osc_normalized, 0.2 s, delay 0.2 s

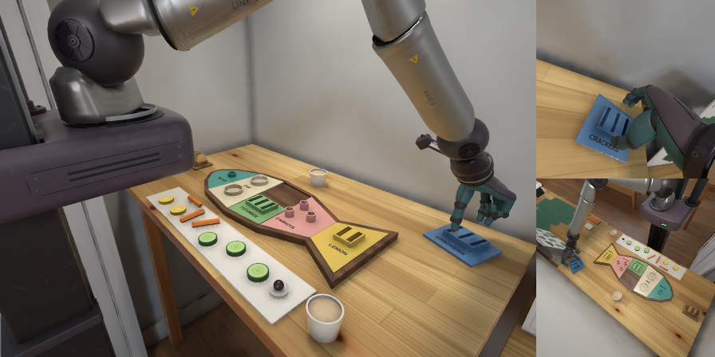R 637 -361 58, 1 0 -100, 94 -35 0, 71, tips 15 4 125, 23 89 126, 6 90 126, -10 40 66, -22 39 60. Base. Camera -48 -497 413, 58 70 -40, 76 -65 -2

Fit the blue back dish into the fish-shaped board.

[-0.006, 0.002, -0.099, -0.017, 0.006, 0.012, -0.48, 0.000, 0.000, 0.000, 0.000, 0.000, 0.000, 0.000, 0.000, 0.000, 0.000, 0.000, 0.000, 0.000, 0.000, 0.000, 0.000, 0.000, 0.000]
